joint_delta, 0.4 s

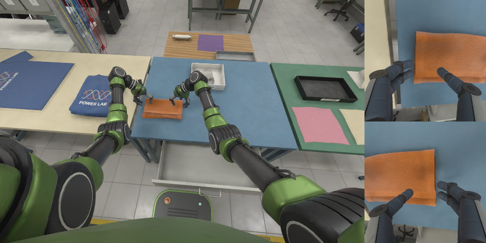R joints -18 41 53 47 -80 104, 680 80 868, -1 15 -99, 3 -99 -15, 48, tips 0 -33 145, 12 32 147, -12 32 146. L joints 17 38 58 49 -106 85, 677 298 866, 0 -15 -99, 3 -99 15, 48, tips 0 33 145, 12 -32 147, -12 -32 146. Torso joints 610. Base. Camera 121 9 1601, 51 5 -86, 9 -100 0

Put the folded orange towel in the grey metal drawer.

R500510480503510494501t500500500i500501500m500500500 L501505490499502495500t500500500i500500500m500500500 B500500500
